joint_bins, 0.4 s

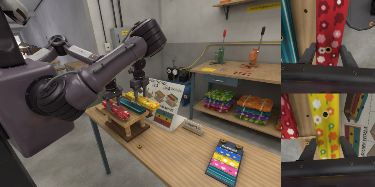R joints 122 32 -121 95 -72 26 -105, 520 -164 231, 1 5 -100, 97 -26 -1, 55. L joints 116 5 -115 99 -66 22 77, 433 -15 176, 1 5 -100, -96 27 1, 55. Torso joints 779. Base. Camera -83 -604 589, 74 54 -41, 55 -83 -10

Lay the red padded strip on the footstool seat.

128 128 128 128 128 128 128 97 120 122 125 122 131 123 129 97 128 128 128 128
